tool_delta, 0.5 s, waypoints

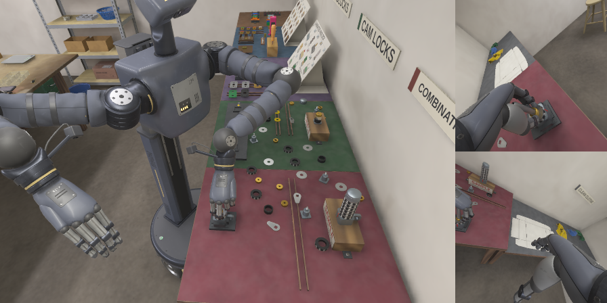R -300 480 314, 0 100 0, 85 0 -53, 96, tips 15 -12 123, 21 106 124, 4 106 125, -13 107 122, -28 104 102. L -60 687 509, 0 100 0, 13 0 99, 14, tips 15 -33 124, 24 -62 125, 7 -62 125, -10 -43 56, -22 -42 51. Camera 753, -3 66 75, 100 5 0

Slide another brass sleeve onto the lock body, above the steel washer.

R500500500t500500500r500500500 L500500488500500500507t500504501i500496500m500496500r500500500l501501500
